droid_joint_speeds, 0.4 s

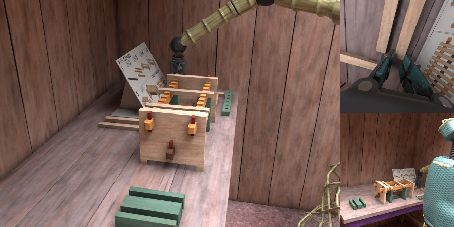R joints 103 49 37 68 -62 -56 -81, 832 -598 39, 0 0 -100, 100 -6 0, 23. Torso joints 726. Base. Camera 610 1066 621, 14 -91 -40, -99 -16 0

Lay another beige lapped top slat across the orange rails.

[0.35, 0.10, 0.01, 0.15, -0.07, -0.29, 0.06, 1.00, 0.002, 0.000, 0.000, 0.000]
